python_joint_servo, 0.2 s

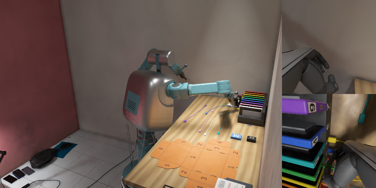R joints 119 48 -121 96 -137 45 86, 727 -321 83, 99 -14 -7, -6 8 -99, 2, tips 18 34 107, 18 57 108, 6 45 63. L joints 141 31 -112 129 -113 96 -7, 548 153 189, 57 -25 -79, -40 -92 0, 10, tips 17 -29 106, 17 -65 108, 6 -43 74. Torso joints 154. Base. Camera -855 -1411 804, 47 81 -34, 85 -52 -5
right.servo_j([2.076, 0.834, -2.115, 1.671, -2.385, 0.789, 1.504])
right.gripper.move(0.002)
right.move_thumb(0.018, 0.034, 0.107)
right.move_index(0.018, 0.057, 0.108)
right.move_middle(0.006, 0.045, 0.063)
left.servo_j([2.458, 0.547, -1.957, 2.248, -1.975, 1.673, -0.121])
left.gripper.move(0.010)
left.move_thumb(0.017, -0.029, 0.106)
left.move_index(0.017, -0.065, 0.108)
left.move_middle(0.006, -0.043, 0.074)
torso.move(0.154)
base.move(0.000, 0.000, 0.000)

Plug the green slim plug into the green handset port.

right.servo_j([2.064, 0.826, -2.117, 1.661, -2.415, 0.807, 1.515])
right.gripper.move(0.000)
right.move_thumb(0.022, 0.060, 0.089)
right.move_index(0.024, 0.033, 0.089)
left.servo_j([2.457, 0.544, -1.957, 2.245, -1.974, 1.673, -0.122])
left.gripper.move(0.011)
left.move_middle(0.006, -0.043, 0.075)
